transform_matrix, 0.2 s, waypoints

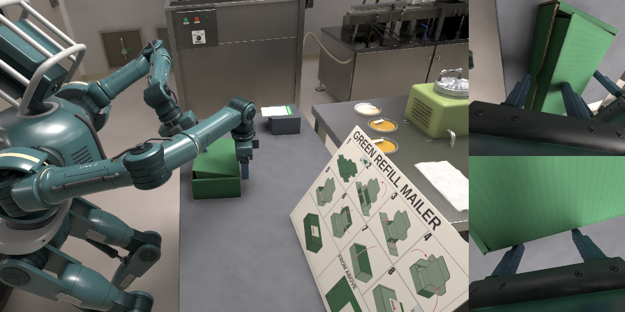R 576 -6 59, 2 19 -98, 2 98 19, 82. L 428 35 95, 42 -7 -91, 91 -2 42, 54. Base. Camera 522 -849 648, 2 84 -55, 100 -6 -5
right matrix: -1.000 0.024 0.018 0.576 0.027 0.982 0.186 -0.006 -0.013 0.186 -0.982 0.059; gripper: 0.082
left matrix: 0.046 0.908 0.416 0.428 0.997 -0.017 -0.073 0.035 -0.059 0.418 -0.907 0.095; gripper: 0.054
base: 0.000 0.000 0.000

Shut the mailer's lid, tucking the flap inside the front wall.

right matrix: -1.000 0.023 0.017 0.581 0.026 0.982 0.185 -0.013 -0.013 0.186 -0.983 0.075
left matrix: 0.043 0.975 0.220 0.419 0.997 -0.029 -0.068 0.035 -0.060 0.222 -0.973 0.069
